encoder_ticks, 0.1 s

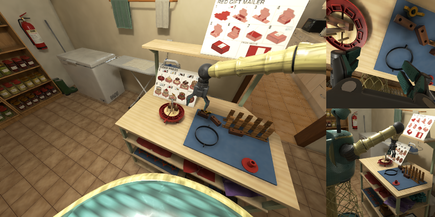R joints 119 18 52 95 127 67 62, 728 9 197, -16 1 -99, -10 -100 0, 102. Torso joints 709. Base. Camera 127 28 711, 68 24 -69, 34 -94 0
3399,2257,2643,3129,3493,2809,2758,102,709,0,0,2048

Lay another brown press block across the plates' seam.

3415,2302,2607,3181,3460,2779,2742,102,709,0,0,2048
